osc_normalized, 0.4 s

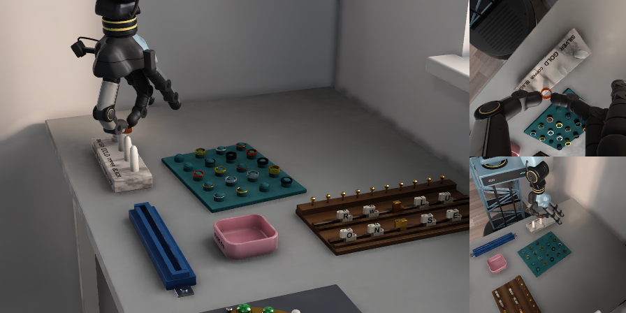R 467 135 873, 3 3 -100, 63 78 4, 13, tips 0 -22 158, 30 118 162, 0 15 160, -30 118 162. Base. Camera 376 -1213 1390, 19 90 -40, 98 -21 0

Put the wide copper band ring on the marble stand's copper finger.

[0.005, -0.002, -0.097, 0.000, 0.000, 0.000, 1.00, 0.000, 0.000, 0.000, 0.000, 0.000, 0.000, 0.000, 0.000, 0.000, 0.000, 0.000, 0.000, 0.000, 0.000, 0.000]
